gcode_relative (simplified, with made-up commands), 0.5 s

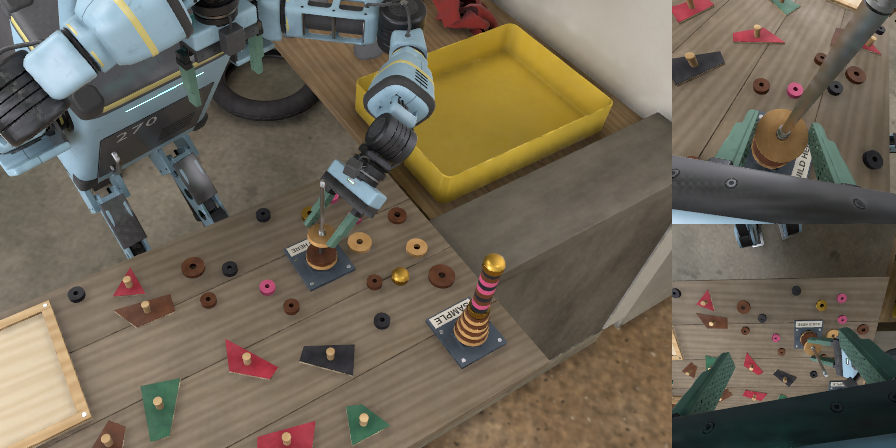R 365 17 374, 0 0 -100, 0 100 0, 110. L 529 72 100, -1 -78 -63, -100 1 0, 52. Base. Camera 1081 -413 1033, -46 43 -78, 67 74 1

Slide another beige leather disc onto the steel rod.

T2 G91 G1 X-0.6 Y-6.0 Z-37.4 A7.1 B-0.2 C0.0 S43.4
